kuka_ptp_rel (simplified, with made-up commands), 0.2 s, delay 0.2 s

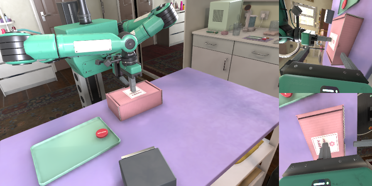R joints 109 27 -102 101 -75 83 -8, 558 -68 893, 1 1 -100, -99 17 -1, 0. L joints 109 4 -115 139 22 -112 37, 457 -27 927, 97 -16 -18, -18 3 -98, 110. Torso joints 461. Base. Camera 1146 -479 1276, -69 52 -49, 64 77 -8

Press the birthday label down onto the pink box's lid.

R: PTP_REL {A1 -0.06, A2 0.05, A3 -0.03, A4 0.01, A5 -0.05, A6 -0.04, A7 -0.04}
R: GRIP(0.1)
L: PTP_REL {A1 0.02, A2 0.07, A3 0.03, A4 0.05, A5 0.02, A6 0.02, A7 -0.04}
L: GRIP(110.0)
